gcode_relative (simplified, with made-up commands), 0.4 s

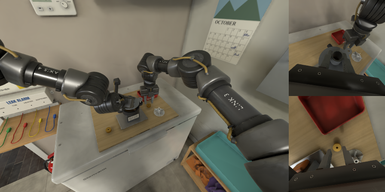R 670 -147 60, 2 0 -100, 1 -100 0, 34. L 595 -22 165, 72 -39 -57, -47 -88 0, 32. Base. Camera 136 -15 548, 77 -15 -62, -19 -98 0

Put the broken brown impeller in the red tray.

T1 G91 G1 X-13.1 Y-6.0 Z50.5 A4.4 B-13.3 C5.7 S33.9
T2 G91 G1 X6.2 Y63.1 Z22.3 A0.0 B0.0 C0.0 S0.0
